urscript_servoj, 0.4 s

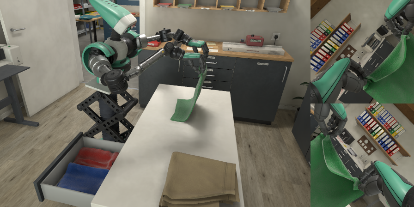R joints 90 46 -64 108 43 -60 36, 634 -92 1099, 53 5 -85, 76 42 50, 2, tips 10 34 124, 22 50 125, 1 52 128, -13 48 121, -28 49 109. L joints 110 50 -83 112 44 -64 53, 620 116 1111, 52 5 -85, -83 27 -49, 0, tips 15 -37 124, 23 -53 124, 7 -50 127, -13 -47 122, -28 -49 109. Torso joints 207. Base. Camera 785 -1302 1520, -29 84 -47, 94 33 2
servoj([1.5795, 0.7966, -1.1103, 1.8844, 0.7519, -1.0415, 0.6249]) # right
rq_move(251) # right
set_thumb([0.010, 0.034, 0.124]) # right
set_index([0.022, 0.050, 0.125]) # right
set_middle([0.001, 0.052, 0.128]) # right
set_ring([-0.013, 0.048, 0.121]) # right
set_little([-0.028, 0.049, 0.109]) # right
servoj([1.9160, 0.8672, -1.4540, 1.9518, 0.7605, -1.1175, 0.9280]) # left
rq_move(255) # left
set_thumb([0.015, -0.037, 0.124]) # left
set_index([0.023, -0.053, 0.124]) # left
set_middle([0.007, -0.050, 0.127]) # left
set_ring([-0.013, -0.047, 0.122]) # left
set_little([-0.028, -0.049, 0.109]) # left
set_torso([0.207])
set_base([0.000, 0.000, 0.0000])

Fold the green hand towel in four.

servoj([1.5310, 0.7219, -1.1420, 1.7345, 0.6908, -0.9356, 0.5933]) # right
rq_move(255) # right
set_thumb([0.019, 0.070, 0.108]) # right
set_index([0.019, 0.033, 0.117]) # right
set_middle([0.005, 0.038, 0.120]) # right
set_ring([-0.012, 0.048, 0.121]) # right
set_little([-0.027, 0.049, 0.109]) # right
servoj([1.8568, 0.8200, -1.5010, 1.8271, 0.6886, -1.0082, 0.9304]) # left
set_thumb([0.019, -0.067, 0.109]) # left
set_index([0.020, -0.041, 0.119]) # left
set_middle([0.005, -0.038, 0.120]) # left
set_torso([0.209])
set_base([0.000, 0.000, 0.0002])
